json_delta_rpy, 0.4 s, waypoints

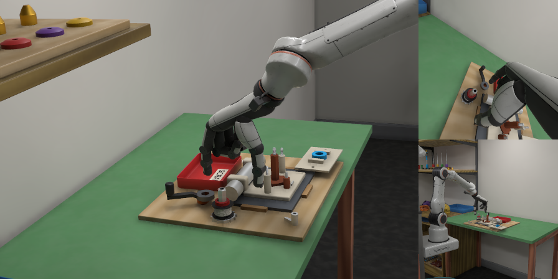R 614 143 105, 2 -1 -100, 100 -4 2, 73, tips 21 4 177, 22 135 179, 8 62 106, -14 57 94, -30 56 85. Base. Camera -66 1254 659, 52 -78 -34, -84 -53 -6

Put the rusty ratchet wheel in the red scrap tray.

{"arm": {"position": {"x": -9.6, "y": -53.6, "z": 6.5}, "rotation": {"roll": 0.0, "pitch": 0.4, "yaw": -6.6}, "grip": 0.36, "thumb": {"thumb_x": 0.0, "thumb_y": 16.8, "thumb_z": -1.4}, "index": {"index_x": 0.0, "index_y": -17.5, "index_z": -0.1}, "middle": {"middle_x": 0.0, "middle_y": 0.0, "middle_z": -0.1}, "little": {"little_x": 0.3, "little_y": 0.0, "little_z": 0.1}}, "base": {"forward": 0.2, "left": 0.0, "turn_left": 0.0}}
